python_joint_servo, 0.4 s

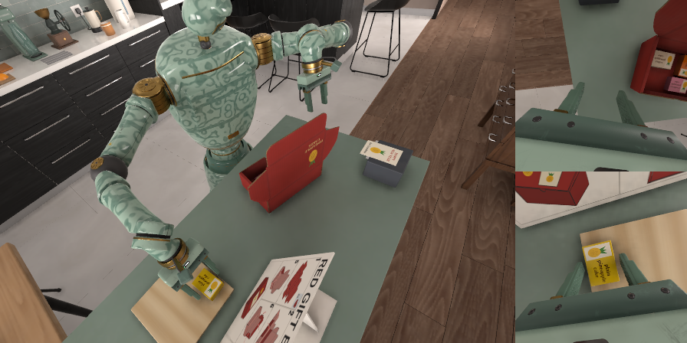R joints 90 50 -73 66 105 -82 -162, 686 -395 33, 36 13 -92, 33 -95 -1, 64. L joints 109 57 -73 130 135 -124 -65, 451 229 170, 25 0 -97, 0 -100 0, 59. Torso joints 211. Base. Camera 957 -318 674, -58 30 -76, 57 81 -12
right.servo_j([1.569, 0.881, -1.270, 1.151, 1.838, -1.428, -2.827])
right.gripper.move(0.064)
left.servo_j([1.905, 1.001, -1.277, 2.263, 2.359, -2.169, -1.132])
left.gripper.move(0.059)
torso.move(0.211)
base.move(0.000, 0.000, 0.000)

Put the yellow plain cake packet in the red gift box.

right.servo_j([1.566, 0.879, -1.269, 1.149, 1.836, -1.426, -2.830])
right.gripper.move(0.046)
